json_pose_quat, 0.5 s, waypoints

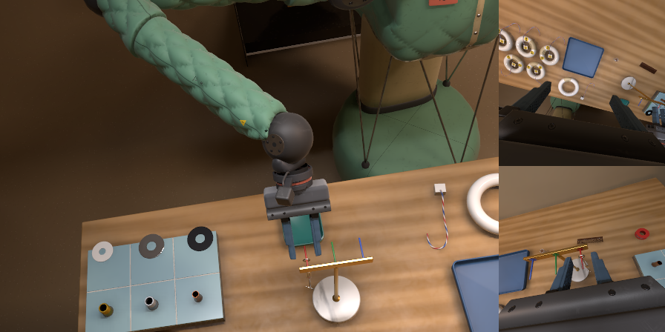R 698 -501 1040, 71 -6 -70, -8 -100 0, 34. L 806 -99 1235, 0 0 -100, 0 -100 0, 110. Camera 1071 -539 2025, -50 -2 -87, 18 97 -13
{"right": {"position": [0.698, -0.501, 1.040], "rotation": [0.015, 0.921, -0.036, 0.388], "gripper": 0.034}, "left": {"position": [0.806, -0.099, 1.235], "rotation": [0.001, -1.000, 0.000, 0.001], "gripper": 0.110}}

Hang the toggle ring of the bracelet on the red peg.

{"right": {"position": [0.633, -0.497, 1.080], "rotation": [0.015, 0.921, -0.036, 0.389]}, "left": {"position": [0.805, -0.100, 1.236], "rotation": [0.000, -1.000, 0.000, 0.000]}}
